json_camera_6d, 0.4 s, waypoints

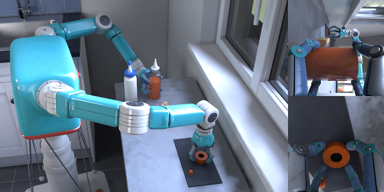R 226 233 1309, 2 82 58, 56 47 -68, 56, tips 0 -35 123, 35 0 123, 0 35 123, -35 0 123. L 52 -54 1646, 44 50 -74, 63 -76 -14, 80, tips 0 49 123, 48 0 124, 0 -45 124, -46 0 124. Base. Camera 968, -2 -82 -57
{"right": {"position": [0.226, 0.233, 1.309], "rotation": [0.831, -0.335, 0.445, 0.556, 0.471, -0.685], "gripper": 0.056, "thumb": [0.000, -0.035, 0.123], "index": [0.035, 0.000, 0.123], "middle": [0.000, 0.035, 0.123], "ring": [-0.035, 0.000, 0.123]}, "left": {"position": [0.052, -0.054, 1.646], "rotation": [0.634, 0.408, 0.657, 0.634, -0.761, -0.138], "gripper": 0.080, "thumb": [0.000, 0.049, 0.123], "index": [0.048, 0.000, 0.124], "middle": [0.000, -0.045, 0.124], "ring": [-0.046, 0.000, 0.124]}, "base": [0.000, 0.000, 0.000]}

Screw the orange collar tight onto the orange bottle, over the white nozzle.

{"right": {"position": [0.227, 0.238, 1.312], "rotation": [0.831, -0.336, 0.443, 0.556, 0.471, -0.685], "gripper": 0.034, "thumb": [0.000, -0.025, 0.122], "index": [0.025, 0.000, 0.121], "middle": [0.000, 0.025, 0.121], "ring": [-0.025, 0.000, 0.121]}, "left": {"position": [0.051, -0.055, 1.646], "rotation": [0.634, 0.408, 0.657, 0.633, -0.762, -0.139], "gripper": 0.065, "thumb": [0.001, 0.036, 0.122], "index": [0.018, -0.008, 0.117], "middle": [0.005, -0.016, 0.117], "ring": [-0.025, -0.008, 0.120]}, "base": [0.000, 0.000, 0.000]}
